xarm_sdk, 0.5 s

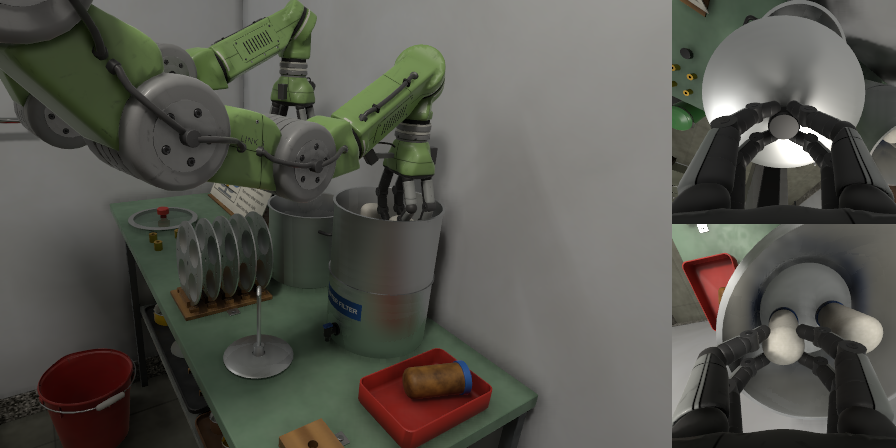R 630 -40 1038, 0 0 -100, 15 99 0, 27, tips 19 -22 145, 18 21 146, -18 24 146, -18 -24 146. L 577 290 1113, 0 0 -100, 50 -87 0, 6, tips 19 10 145, 18 -12 145, -18 -13 145, -18 13 145. Base. Camera 96 -605 1319, 53 77 -36, 83 -55 6
right.set_servo_cartesian([629.7, -40.5, 1037.9, 179.9, 0.0, 171.3])
right.set_gripper_position(182)
right.move_thumb(18.9, -21.9, 145.2)
right.move_index(18.4, 21.1, 145.7)
right.move_middle(-18.4, 23.5, 145.5)
right.move_ring(-18.4, -24.4, 145.9)
left.set_servo_cartesian([576.8, 289.6, 1112.8, 180.0, 0.1, 30.1])
left.set_gripper_position(39)
left.move_thumb(19.0, 10.1, 145.0)
left.move_index(18.4, -11.6, 144.6)
left.move_middle(-18.4, -12.6, 144.8)
left.move_ring(-18.4, 12.5, 144.8)
base.move(0.0, 0.0, 0.0)

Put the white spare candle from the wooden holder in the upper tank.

right.set_servo_cartesian([631.8, -40.4, 1035.5, 179.9, -0.2, 104.6])
right.set_gripper_position(80)
right.move_thumb(18.1, 4.6, 133.4)
right.move_index(20.4, -17.8, 124.7)
right.move_middle(-16.4, -16.3, 124.6)
right.move_ring(-16.4, 16.3, 124.9)
left.set_servo_cartesian([578.1, 289.8, 1112.8, 180.0, 0.1, 30.1])
left.set_gripper_position(0)
left.move_thumb(14.8, -13.9, 130.6)
left.move_index(28.4, 23.4, 121.6)
left.move_middle(-8.4, 24.6, 118.8)
left.move_ring(-8.4, -24.4, 119.8)
base.move(0.1, 0.0, 0.0)
